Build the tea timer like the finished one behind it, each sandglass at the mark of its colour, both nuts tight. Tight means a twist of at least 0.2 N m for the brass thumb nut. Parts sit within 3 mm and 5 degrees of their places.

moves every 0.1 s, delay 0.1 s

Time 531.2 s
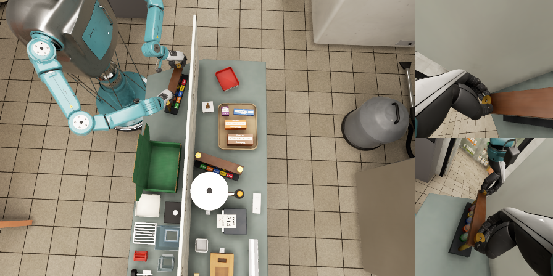C576 R446841382500600500558500582017t514531624i523564625m506562625e372771333 L460840433500600500406500466017t514468624i523436625m505436625e434777496

L500500501500516500500
L500500501500518500500
L500500500500514500500
L500500500500507500500t501471488i498516494m502514494
Lt498477491i499514495m502510495
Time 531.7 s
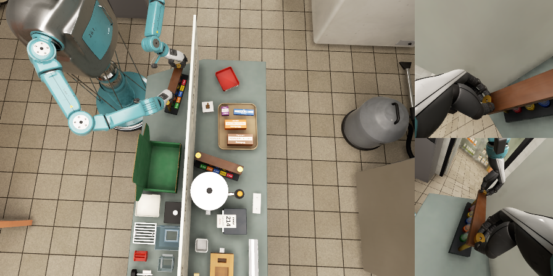C576 R446841382500600500558500582017t514531624i523564625m506562625e373771333 L459841434500600500401500490016t519468624i523436625m504438625e436775502

Lt498473489i498515495m501512495
L500500498t497470487i498517494m500514494
L500500498500502500500t498468485i497518493m500515493
L500500499500510500500t497468485
L500500499500517500500e505492513
L500500499500514500500t496469486
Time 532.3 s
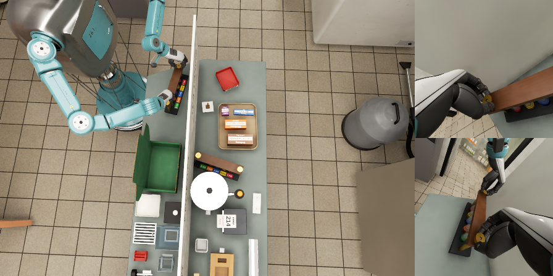C576 R446841382500600500558500582017t514531624i523564625m506562625e372771332 L460841434500600500400500495016t519468624i524437625m505438625e436774504

hold
hold
L499500499500507500500
L499500499500512500500t493469486
L499500499500510500500
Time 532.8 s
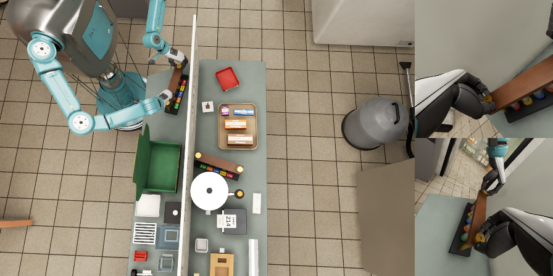C576 R446841382500600500558500582017t514531624i523564625m506562625e372771332 L460840434500600500400500510015t521468624i524437625m505438625e438772507

Lt492470486i498517494
hold
hold
L499500501500506501500t491470486i497516494
L499500501500511501500
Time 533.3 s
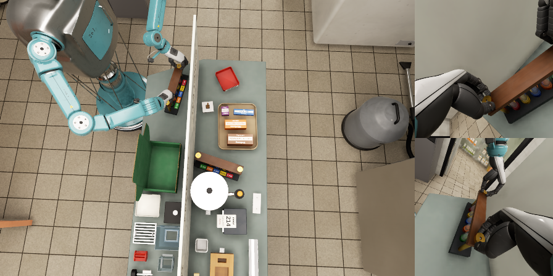C576 R446841382500600500558500582017t514531624i523564625m506562625e372771332 L460840433501600500402501518015t520467624i525438625m505438625e438772508

L499500502500509500500
Ri498480492 Lt491471486i496512495m500518491
hold
hold
L501500504501506500500
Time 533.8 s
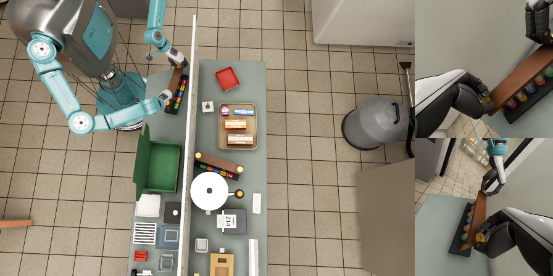C576 R446841381500600500558500582017t515531624i524564625m506562625e372771332 L459840433500600499404500528014t519466623i524440624m505436625e438771511

L501500505501511500500t490472486m500519491
hold
L501500505500503500500
Rt507531486i496478491m500488494
Lt488473487i498513495m501520491
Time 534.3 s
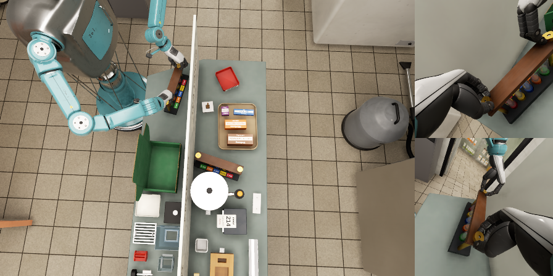C576 R446841381500600500558500582014t518532624i525565625m505558623e372771332 L459840433500600500407501538013t519466623i523439624m504435625e438770513

Rt505530487m500490495
Rt502516495i497488497m500495498 Lt495486495i499507498m501510496
Rt499500500i499500500m499500500 Lt500499500i499500500m500501500
Rt500499500i500501500m500501500 Lt500501500i500499500m500499500
Rt500499500i500501500m500502500 Lt499501500i499499500m500498500
Rt500498500i500501500m500502500 Lt498502500i500499500m500498500
Rt500498500i500502500m500503500 Lt498503500i499498500m500498500
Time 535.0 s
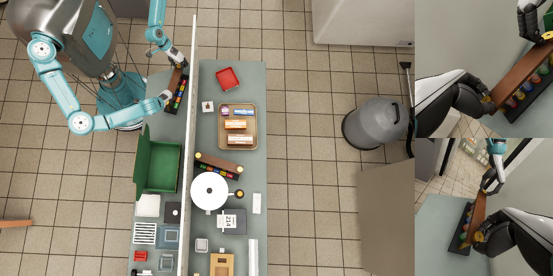C576 R446841381500600500558500581019t518530624i526568626m505560624e372771332 L459840433500600499408501538018t521468623i524436625m504433626e439770514

Rt499491500i499508499m500511500 Lt497511500i500491499m500492499
Rt499487500i499514499m501518501 Lt495518501i500485500m501486499
Rt498489500i499510499m501514501 Lt496514501i499484500m502491500
Ri499503500 Lt497507500i500493500m502497500
Ri499498500 Lt499501500i500500501
